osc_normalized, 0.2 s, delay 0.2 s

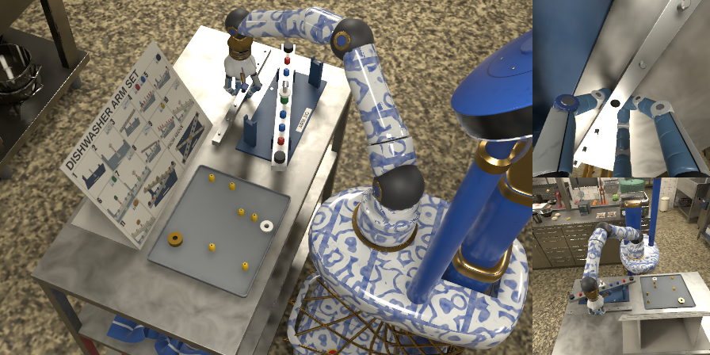R 558 -275 17, 0 0 -100, 100 1 0, 13, tips 0 -24 146, 4 8 143, -7 8 142. Base. Camera 82 837 1360, 18 -53 -83, -93 -37 3

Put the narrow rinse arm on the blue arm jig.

[-0.012, 0.002, 0.188, 0.000, 0.000, 0.000, 1.00, 0.000, 0.000, 0.000, 0.000, 0.000, 0.000, 0.000, 0.000, 0.000, 0.000, 0.000, 0.000]
